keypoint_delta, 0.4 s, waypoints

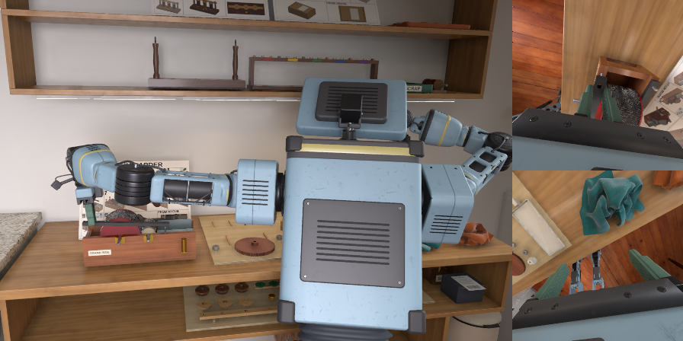R 495 374 1455, 0 100 0, 100 0 -10, 110. L -511 493 1297, 8 100 1, -20 1 98, 17. Base. Camera 654, 1 24 97, 100 -2 0

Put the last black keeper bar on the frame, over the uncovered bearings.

R500500500 L500503501506500483499501516 B500500500
